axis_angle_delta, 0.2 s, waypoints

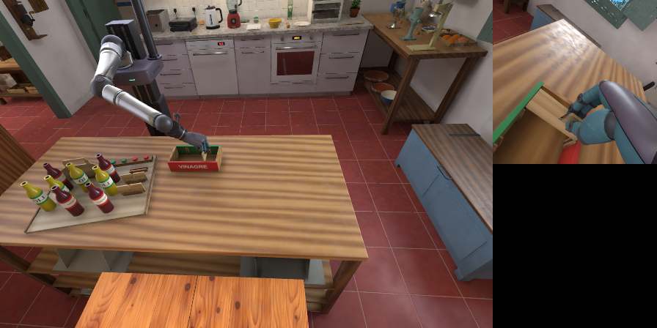R 493 518 109, -8 11 -99, -5 99 12, 0, tips 15 41 124, 24 54 125, 6 53 126, -10 43 56, -22 41 51. Base. Camera 1362 845 860, -71 -10 -69, -7 100 -7

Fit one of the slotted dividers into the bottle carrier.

position: -0.1 0.0 -0.3; rotation: 0.02 -1.00 -0.01 2.1; thumb: 0.7 4.7 -3.2; index: -0.6 -2.5 -1.4; middle: -0.3 -2.9 -2.2; ring: 0.0 0.0 0.0; little: 0.0 0.0 0.0
base: 0.0 0.0 0.0
